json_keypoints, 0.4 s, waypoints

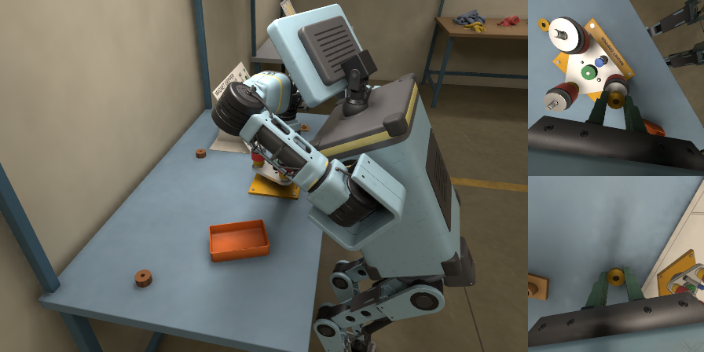R 561 -463 15, -1 0 -100, 72 70 -1, 28. L 345 -50 176, -1 0 -100, -76 66 0, 28. Base. Camera -20 932 774, 34 -76 -56, -91 -41 -1
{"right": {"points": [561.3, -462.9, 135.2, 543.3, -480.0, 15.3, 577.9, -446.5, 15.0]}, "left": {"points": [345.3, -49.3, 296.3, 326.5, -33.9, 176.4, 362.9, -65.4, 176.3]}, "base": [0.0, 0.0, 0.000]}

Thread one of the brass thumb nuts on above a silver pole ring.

{"right": {"points": [561.1, -462.8, 135.0, 546.8, -476.3, 15.2, 573.9, -450.0, 14.9]}, "left": {"points": [345.0, -49.2, 288.2, 330.2, -36.9, 168.2, 358.5, -62.3, 168.2]}, "base": [0.1, -0.2, 0.000]}
